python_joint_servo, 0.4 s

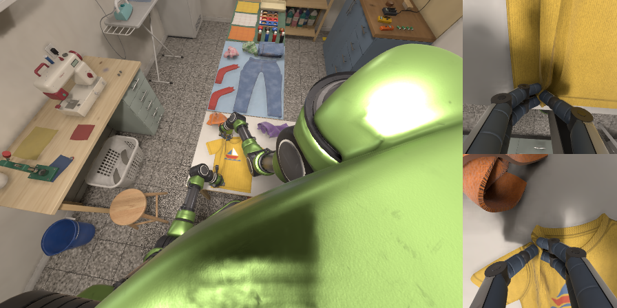R joints 19 14 61 41 -62 99, 550 -316 839, 0 -1 -100, -69 -73 1, 0, tips 0 -10 145, 12 3 146, -12 4 147. L joints -43 2 76 41 -81 81, 308 -86 839, 0 0 -100, -69 -73 0, 0, tips 0 7 145, 12 -6 146, -12 -5 146. Torso joints 805. Base. Head -34 66. Camera 82 -35 1788, 33 -23 -91, -57 -82 0
right.servo_j([0.330, 0.236, 1.063, 0.714, -1.087, 1.724])
right.gripper.move(0.000)
right.move_thumb(0.000, -0.010, 0.145)
right.move_index(0.012, 0.003, 0.146)
right.move_middle(-0.012, 0.004, 0.147)
left.servo_j([-0.745, 0.027, 1.325, 0.711, -1.408, 1.414])
left.gripper.move(0.000)
left.move_thumb(0.000, 0.007, 0.145)
left.move_index(0.012, -0.006, 0.146)
left.move_middle(-0.012, -0.005, 0.146)
torso.move(0.805)
base.move(0.000, 0.000, 0.000)
head.move(-0.602, 1.152)

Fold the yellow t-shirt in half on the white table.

right.servo_j([0.349, 0.200, 1.199, 0.695, -1.175, 1.788])
right.move_thumb(0.000, 0.016, 0.130)
right.move_index(0.012, -0.017, 0.135)
right.move_middle(-0.012, -0.017, 0.135)
left.servo_j([-0.766, 0.010, 1.429, 0.698, -1.476, 1.493])
left.move_thumb(0.000, -0.018, 0.130)
left.move_index(0.012, 0.015, 0.136)
left.move_middle(-0.012, 0.014, 0.135)
